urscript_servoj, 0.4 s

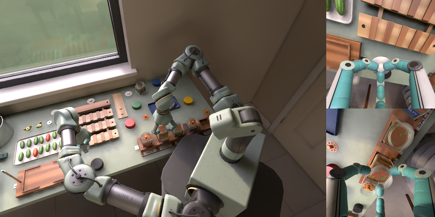R joints 109 34 -99 132 -108 97 107, 352 -123 109, 1 0 -100, -75 66 -1, 45, tips 0 -33 135, 25 15 133, -26 14 133. L joints 94 18 -91 57 -124 113 -83, 637 154 85, 0 0 -100, 10 -99 0, 12, tips 0 15 132, 12 -7 132, -12 -7 132. Torso joints 260. Base. Camera 73 360 929, 32 -56 -76, -86 -50 1
servoj([1.9037, 0.6006, -1.7300, 2.3117, -1.8764, 1.7013, 1.8731]) # right
rq_move(175) # right
set_thumb([0.000, -0.033, 0.135]) # right
set_index([0.025, 0.015, 0.133]) # right
set_middle([-0.026, 0.014, 0.133]) # right
servoj([1.6449, 0.3205, -1.5854, 0.9892, -2.1645, 1.9700, -1.4466]) # left
rq_move(233) # left
set_thumb([0.000, 0.015, 0.132]) # left
set_index([0.012, -0.007, 0.132]) # left
set_middle([-0.012, -0.007, 0.132]) # left
set_torso([0.260])
set_base([0.000, 0.000, 0.0000])

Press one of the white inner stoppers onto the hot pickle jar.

servoj([1.8799, 0.6006, -1.7508, 2.3105, -1.8996, 1.6897, 1.8675]) # right
rq_move(202) # right
set_thumb([0.000, -0.015, 0.125]) # right
set_index([0.010, 0.005, 0.126]) # right
set_middle([-0.010, 0.003, 0.124]) # right
servoj([1.6436, 0.3209, -1.5849, 0.9917, -2.1649, 1.9691, -1.4442]) # left
rq_move(255) # left
set_thumb([0.000, 0.011, 0.129]) # left
set_index([0.006, -0.003, 0.128]) # left
set_middle([-0.006, -0.003, 0.128]) # left
set_base([0.000, 0.000, 0.0006])
